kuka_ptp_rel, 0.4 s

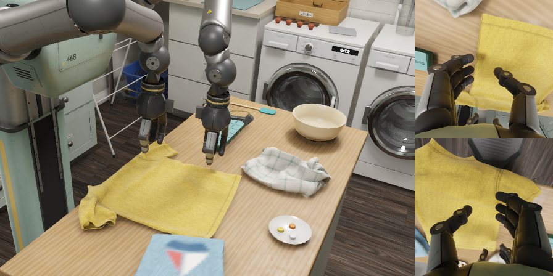R joints 114 8 -107 125 -68 16 99, 342 -12 84, -4 -7 -100, -27 96 -6, 42, tips 0 -31 145, 23 29 147, 0 29 147, -23 29 147. L joints 119 13 -128 104 -50 21 -75, 502 52 66, -1 -5 -100, 27 -96 4, 35, tips 0 27 145, 23 -26 146, 0 -26 147, -23 -26 147. Torso joints 742. Base. Camera 926 -889 708, -37 79 -50, 89 45 6

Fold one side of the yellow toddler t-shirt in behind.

R: PTP_REL {A1 -2.22, A2 -8.12, A3 2.25, A4 -5.88, A5 -1.52, A6 -0.42, A7 17.73}
R: GRIP(41.0)
L: PTP_REL {A1 -3.30, A2 0.35, A3 0.54, A4 -8.10, A5 -2.06, A6 1.06, A7 -14.61}
L: GRIP(34.4)
SET_torso({t1 1.3})
